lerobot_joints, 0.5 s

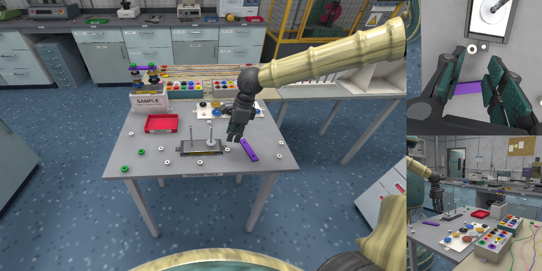R joints 145 51 26 123 -68 -55 -21, 613 -291 99, 5 11 -99, 93 -36 1, 35. Torso joints 521. Camera 129 -24 595, 70 -20 -68, -28 -96 0
{"j1.pos": 144.6, "j2.pos": 51.0, "j3.pos": 26.5, "j4.pos": 123.2, "j5.pos": -67.6, "j6.pos": -54.5, "j7.pos": -21.3, "grip.pos": 31, "t1.pos": 521.4}

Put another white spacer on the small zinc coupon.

{"j1.pos": 142.6, "j2.pos": 52.7, "j3.pos": 24.6, "j4.pos": 124.2, "j5.pos": -71.4, "j6.pos": -50.3, "j7.pos": -18.5, "grip.pos": 31, "t1.pos": 520.4}
